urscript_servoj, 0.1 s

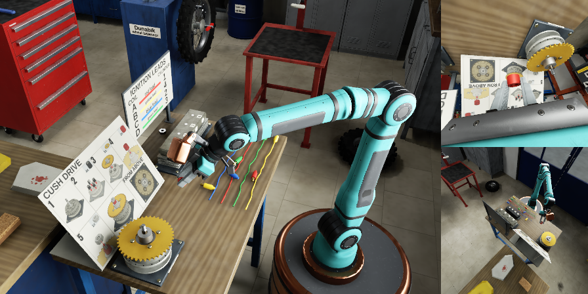R joints 7 -11 105 -12 45 18, 683 -104 195, 64 -22 -74, 32 95 0, 25. Base. Camera 981 786 1055, -34 -71 -62, -90 43 0
servoj([0.1140, -0.1927, 1.8296, -0.2110, 0.7813, 0.3096])
rq_move(197)
set_base([0.000, 0.000, 0.0000])

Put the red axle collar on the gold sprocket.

servoj([0.0637, -0.0998, 1.7331, -0.1833, 0.7751, 0.2707])
rq_move(255)
